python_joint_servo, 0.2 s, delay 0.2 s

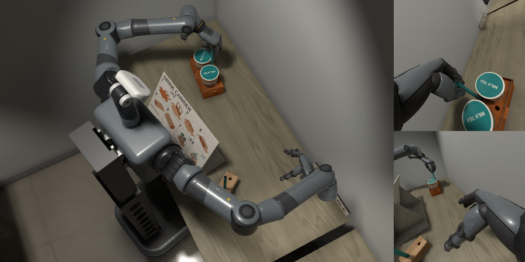R joints 25 96 -37 81 156 -79 -36, 450 -420 218, -41 59 -70, 83 56 -1, 96, tips 17 -13 122, 29 104 124, 6 107 125, -18 107 121. L joints 47 71 -42 107 95 -58 -18, 592 202 214, 0 -4 -100, -54 84 -4, 3, tips 16 -37 123, 25 -59 125, 6 -53 124, -13 -51 120. Torso joints 699. Base. Camera -148 -685 1792, 24 35 -90, 77 -64 -4
right.servo_j([0.441, 1.679, -0.640, 1.417, 2.724, -1.371, -0.622])
right.gripper.move(0.096)
right.move_thumb(0.017, -0.013, 0.122)
right.move_index(0.029, 0.104, 0.124)
right.move_middle(0.006, 0.107, 0.125)
right.move_ring(-0.018, 0.107, 0.121)
left.servo_j([0.817, 1.247, -0.728, 1.865, 1.666, -1.013, -0.314])
left.gripper.move(0.003)
left.move_thumb(0.016, -0.037, 0.123)
left.move_index(0.025, -0.059, 0.125)
left.move_middle(0.006, -0.053, 0.124)
left.move_ring(-0.013, -0.051, 0.120)
torso.move(0.699)
base.move(0.000, 0.000, 0.000)

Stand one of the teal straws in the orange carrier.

right.servo_j([0.441, 1.678, -0.640, 1.417, 2.723, -1.371, -0.621])
right.move_index(0.029, 0.106, 0.123)
left.servo_j([0.800, 1.235, -0.739, 1.858, 1.649, -0.994, -0.323])
left.gripper.move(0.000)
left.move_thumb(0.019, -0.044, 0.121)
left.move_index(0.024, -0.051, 0.122)
left.move_ring(-0.013, -0.052, 0.120)
